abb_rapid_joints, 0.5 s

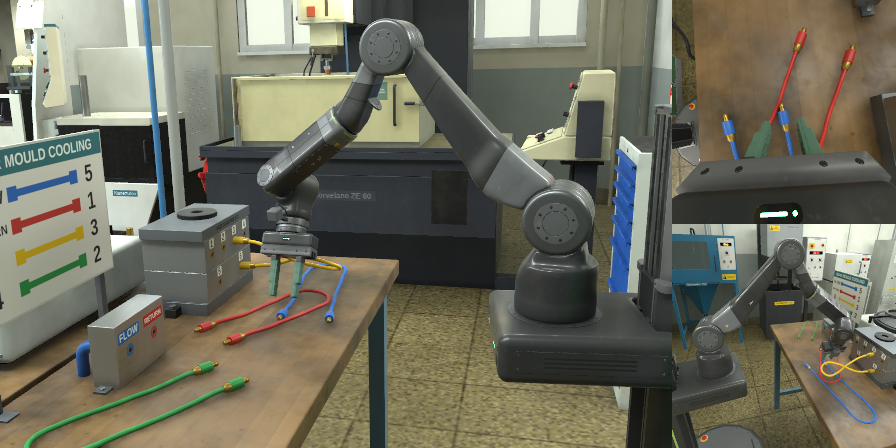R joints 14 52 75 31 59 -113, 592 -89 55, 7 44 -90, 99 -15 0, 37. Torso joints 519. Base. Camera 278 1255 527, 14 -96 -23, -99 -14 -3
MoveAbsJ [14.1,52.3,75.2,31.2,59.0,-113.2], vmax, fine, tool0;
g_MoveTo 36.5;
Set_torso [519.2];
Set_base [0.0,0.0,0.0];

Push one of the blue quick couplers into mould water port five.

MoveAbsJ [13.7,54.5,75.3,32.0,56.9,-114.3], vmax, fine, tool0;
Set_base [-0.1,0.0,0.0];
